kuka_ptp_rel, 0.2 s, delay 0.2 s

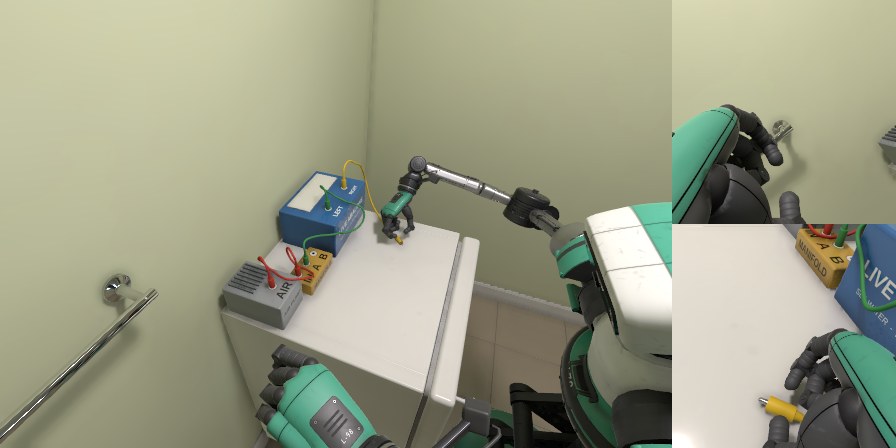R joints 75 68 -43 75 115 -89 -32, 536 -372 871, -31 28 -91, 71 71 -2, 14, tips 17 27 106, 17 67 108, 6 43 74, -10 41 66, -21 39 60. L joints 104 81 -53 114 88 -46 15, 579 264 1142, 59 -27 -76, -69 32 -65, 14, tips 17 -27 107, 17 -67 108, 6 -43 74, -10 -41 66, -21 -39 60. Torso joints 127. Base. Camera 463 426 1553, 26 -73 -63, -95 -33 -1

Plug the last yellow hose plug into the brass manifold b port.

R: PTP_REL {A1 -0.35, A2 -0.02, A3 -0.04, A4 -0.06, A5 0.01, A6 0.29, A7 -0.29}
R: GRIP(13.9)
L: GRIP(14.0)
